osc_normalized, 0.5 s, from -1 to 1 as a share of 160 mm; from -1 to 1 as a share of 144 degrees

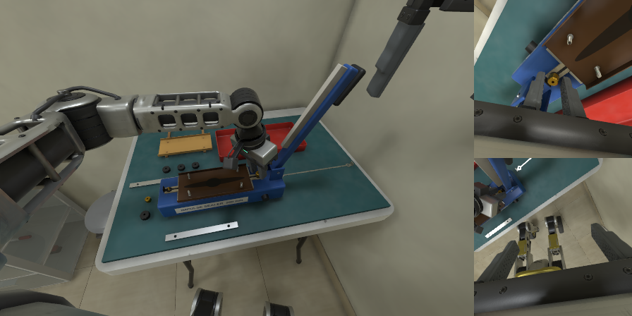R 358 -184 397, 0 0 -100, 0 -100 0, 110. L 439 4 105, 7 -20 -98, 62 77 -11, 25. Base. Head 9 47. Camera 119 13 495, 67 11 -73, 16 -99 0

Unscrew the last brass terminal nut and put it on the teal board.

[0.000, 0.000, 0.000, 0.000, 0.000, 0.000, -1.00, 0.000, 0.000, 0.000, 0.000, 0.000, 0.002, 1.00, 0.000, 0.000, 0.000, 0.000, 0.000]
